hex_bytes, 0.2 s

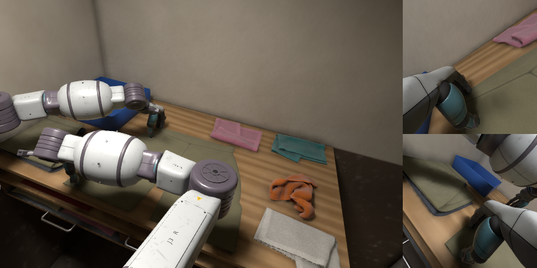R -383 662 623, 0 100 0, 2 0 100, 65, tips 21 15 153, 30 100 155, 6 101 155. L -161 661 929, 0 100 0, -35 0 -94, 65, tips 21 -15 153, 30 -100 155, 6 -100 154. Base. Camera 683, 5 58 81, 100 -9 0

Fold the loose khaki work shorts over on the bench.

8008008008008008009947FE8128007FF7D68008007E88058008008008008008009AA8008008007FF82780080082D800800800800
